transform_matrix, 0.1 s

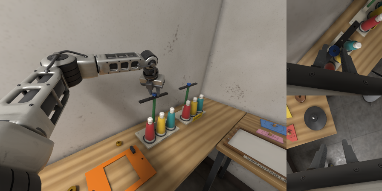R 446 -658 1010, 24 -10 -97, -41 -91 0, 38. L 598 317 1026, 46 8 -88, 18 -98 0, 32. Base. Head 35 25. Camera 115 53 1266, 74 52 -42, 57 -82 0
right matrix: 0.881 -0.408 0.239 0.446 -0.394 -0.913 -0.105 -0.658 0.261 -0.002 -0.965 1.010; gripper: 0.038
left matrix: 0.869 0.178 0.461 0.598 0.157 -0.984 0.084 0.317 0.469 -0.001 -0.883 1.026; gripper: 0.032
base: 0.000 0.000 0.000
head: 0.612 0.435

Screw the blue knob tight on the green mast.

right matrix: 0.881 -0.408 0.240 0.446 -0.394 -0.913 -0.104 -0.659 0.262 -0.003 -0.965 1.011
left matrix: 0.895 0.178 0.409 0.599 0.161 -0.984 0.077 0.317 0.417 -0.003 -0.909 1.025; gripper: 0.040
